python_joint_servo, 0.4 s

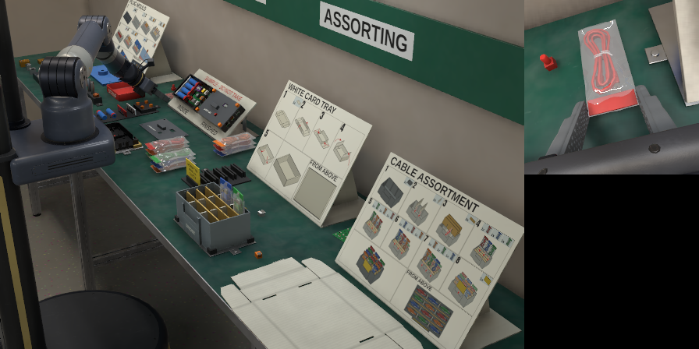R joints -57 89 32 -60 43 94, 566 546 16, 74 5 -67, 7 -100 0, 55. Torso joints 581. Base. Camera -443 -1992 1000, 45 78 -44, 87 -50 0
arm.servo_j([-1.002, 1.560, 0.566, -1.050, 0.754, 1.643])
arm.gripper.move(0.055)
torso.move(0.581)
base.move(0.000, 0.000, 0.000)

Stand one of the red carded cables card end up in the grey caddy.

arm.servo_j([-1.003, 1.397, 0.717, -1.020, 0.763, 1.612])
arm.gripper.move(0.053)
